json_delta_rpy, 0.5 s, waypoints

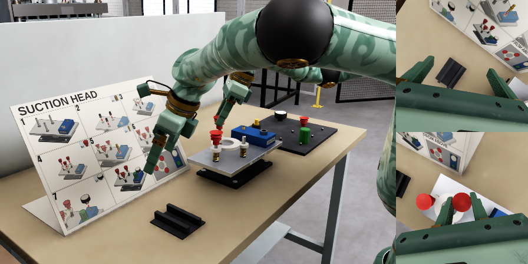R 568 110 158, 35 25 -90, 58 -82 -1, 34. L 551 393 153, 37 12 -92, 31 -95 0, 110. Base. Camera 75 951 482, 52 -78 -35, -83 -56 0

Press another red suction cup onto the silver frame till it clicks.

{"right": {"position": {"x": 0.0, "y": 0.0, "z": -18.0}, "grip": 0.00}, "left": {"position": {"x": -0.9, "y": -0.7, "z": 0.2}}, "base": {"forward": -0.1, "left": 0.5, "turn_left": 0.0}}
